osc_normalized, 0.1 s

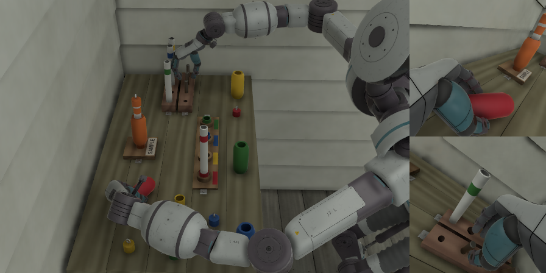R 783 -603 125, 0 -1 -100, 100 1 0, 37, tips 21 29 153, 34 87 154, 9 87 155. L 919 48 33, -36 -61 -70, -86 50 0, 51, tips 22 -20 153, 34 -92 155, 9 -92 155. Base. Camera 626 1314 1240, 3 -80 -60, -100 -4 0

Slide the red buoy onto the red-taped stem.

[0.000, 0.000, 0.000, 0.000, 0.000, 0.000, 0.37, 0.000, 0.000, 0.000, 0.000, 0.000, 0.000, 0.000, 0.000, 0.000, 0.000, 0.000, 0.000, 0.000, 0.000, 0.000, 0.43, 0.002, -0.029, -0.004, -0.003, 0.029, -0.002, 0.000, 0.027, -0.006, 0.000, 0.000, 0.000]
